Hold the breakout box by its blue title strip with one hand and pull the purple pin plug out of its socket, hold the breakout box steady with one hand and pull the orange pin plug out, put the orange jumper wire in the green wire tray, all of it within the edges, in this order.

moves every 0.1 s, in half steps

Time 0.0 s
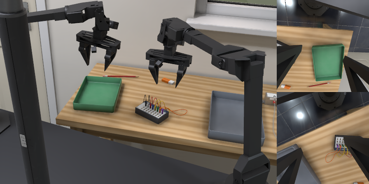C531 R528648512501600499407501537066 L468639522499600500407499538066

R499486503503500503460 L500484500500500496460
R498492510505502502460 L509492509501506487460
R497502523507506501460 L520504522499516474460
R497514537508512503484 L531516536499524463474
R497520543508514503500 L537518545500526456500
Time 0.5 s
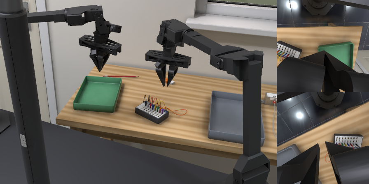C531 R527651515501600500409501540010 L472644526508600498412508547000

R500522544508514503500 L541522548499526454500
R499522542508512503500 L544528544500526456500
R496522541510512502500 L545536541498528457500
R494522542509512500500 L542544540497526460500
R494522542509512500500 L543548542497526460500
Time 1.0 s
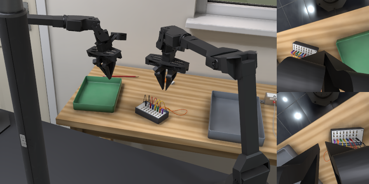C531 R527658521501600502412500548010 L481655534533594492430530564000

R497522543507512501500 L544550544498524461500
R498522545508512503500 L545552543496526462500
R498520545508514503500 L545548543496526462500
R498520545510514502500 L546544545496524462500
R497520543510512502500 L549542546496522460500
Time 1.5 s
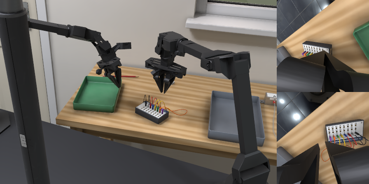C531 R527666528501600504417499556010 L489667542553583481456546577000

R497522543510512502500 L549540546496524460500
R497522543508512503500 L549536546496524460500
R497522543507512501500 L548532549495524459500
R497520543507512501500 L548530549495524459500
R500524535507510501500 L544526540495518465500
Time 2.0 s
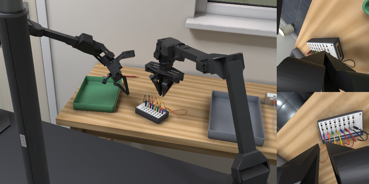C531 R527673535502600506422498562010 L497678551566567467486555582000

R504528524 L543520527494510472500
R505522515504502500500 L538506512
R506514508 L528494503497500488500
hold
hold
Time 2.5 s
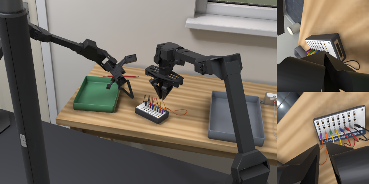C531 R527678537502600507423497563010 L502682553571560463492559581000

R503496503 L516482506499500494500
R507508501 L543488533499496492500
R511522500504500498500 L573494557496490491500
R512532501 L591502552493486490500
R510532502 L586508527494484487500
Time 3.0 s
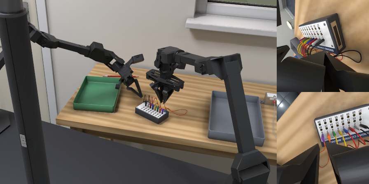C531 R529682536503600507422498563010 L511685559574557465489562578000

R508528503 L569510498497488488500
R503520503 L552508479498490490500
L534498478
hold
hold
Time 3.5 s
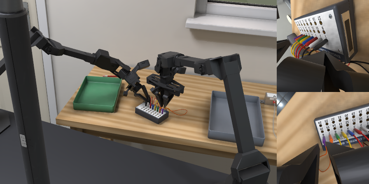C531 R529686536503600508422498563010 L518689556578554467487564576000

hold
R496498506504500500500 L510484509
R493502510 L513486510
R492510506 L509498511504498498500
R493514503502500499500 L502516505503500501500
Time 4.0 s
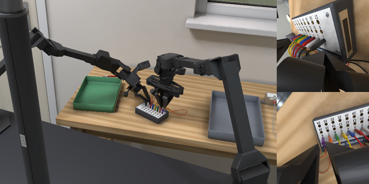C531 R529688537504600508423498563010 L519690556578554468487564576000

R495514502 L491548500503502507500
R497512499 L480578494502504514500
R498506501 L476586491503506516500
hold
hold
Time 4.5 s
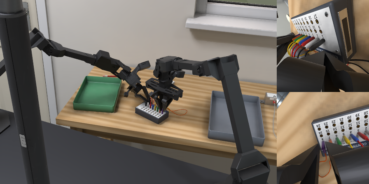C531 R529691536504600508423498563010 L519690557578554468487564576000

hold
R495492504503500501490
R495490504
L474586492
R494486507
R493468510508500503500
R491448515511500504500
R489432516513500505500
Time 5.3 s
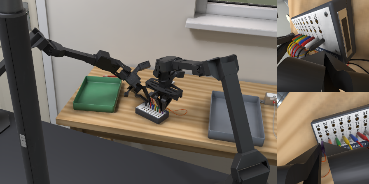C531 R529691536504600508423498563005 L519690557578554468487564576000

R488420518
R489414516
R491414515
R492428512
hold
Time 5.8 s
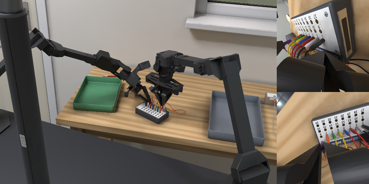C531 R528685537504599509423497564005 L519690557578554468487564576000

hold
hold
R518466492506498504500
R542482472
R550524469503500501500
R541560480500504500500
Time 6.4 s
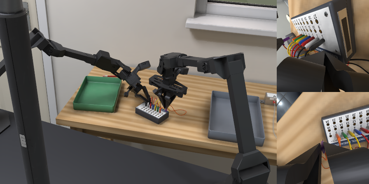C531 R533687533504600508422498563005 L519690557578554468487564576000

R520562491
R505548498
R500526500
hold
hold
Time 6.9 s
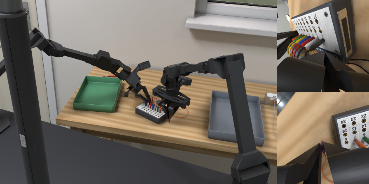C531 R535696531504600508423498564005 L519690557578554468487564576000

hold
R499498503503500501510
R499496503503500501506
hold
hold
R496468506504500500500
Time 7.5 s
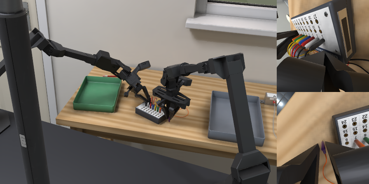C531 R535697531504600508423498564011 L519690557578554468487564576000

R490422513506498504500
R477396523
R457392541506498504500
R446416546
R444452542505500502500
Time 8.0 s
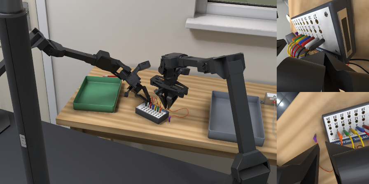C531 R532685535504600508423498563011 L519690557578554468487564576000

R457490530
R474504520
R486504513
hold
hold
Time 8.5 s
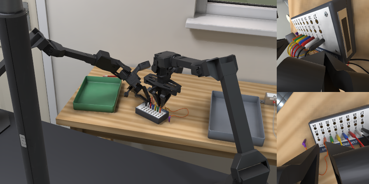C531 R527687537504600507423499563011 L519690557578554468487564576000

hold
hold
R495486509
hold
R494488511
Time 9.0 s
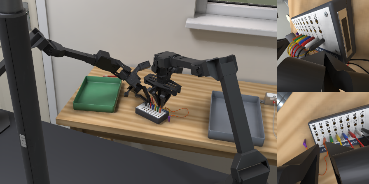C531 R527687537504600507423499563011 L519690557578554468487564576000

R494492516506498504500
R495500513
R498508510505500502500
R500512504
R503516501
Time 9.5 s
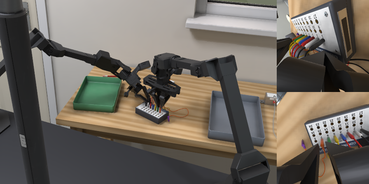C531 R526689538504600508422498563011 L519690557578554468487564576000

R501510502
hold
hold
hold
hold
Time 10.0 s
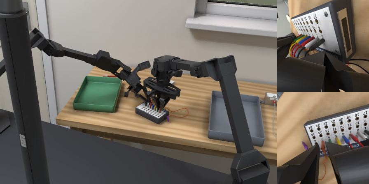C531 R526691538504600509423497563010 L519690557578554468487564576000

hold
R500496504501500502489
hold
R498494505
hold
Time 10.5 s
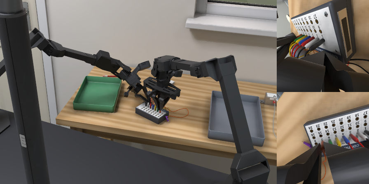C531 R526691538503600508423497563005 L519690557578554468487564576000

R499490507503500501500
R499470512508500503500
R497448517511500504500
R495434518513500505500
R496420519
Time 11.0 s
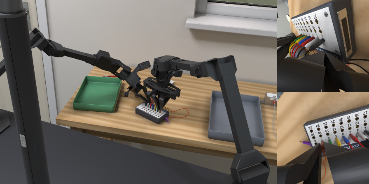C531 R526691538504600508423497563005 L519690557578554468487564576000

R495414518
R497412517
hold
R499442512
hold
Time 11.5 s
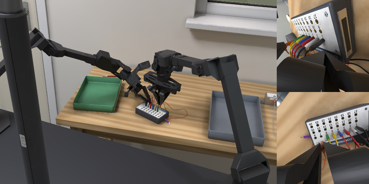C531 R526685539503599510423496563005 L519690557578554468487564576000

hold
hold
hold
hold
hold
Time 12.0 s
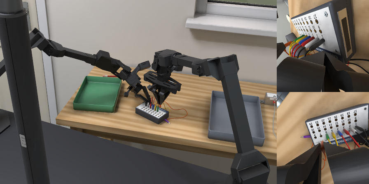C531 R526685539503599510423496563005 L519690557578554468487564576000

hold
R499456512
R499452512 L474580492
R500416504 L488526499503502507500
R502366499 L506456508504500494500
